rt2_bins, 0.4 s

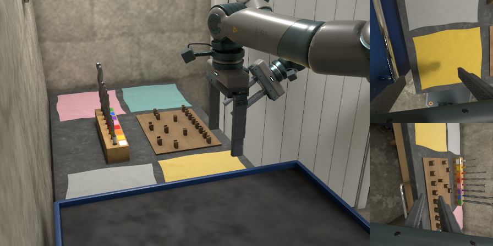R 459 -112 872, 81 20 -56, 58 -11 81, 32. L 531 263 954, 0 0 -100, 25 -97 0, 128. Camera 656 1120 1378, -4 -91 -41, -100 4 -1

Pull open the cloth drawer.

0 122 103 74 104 108 146 192 128 128 128 128 128 128 0
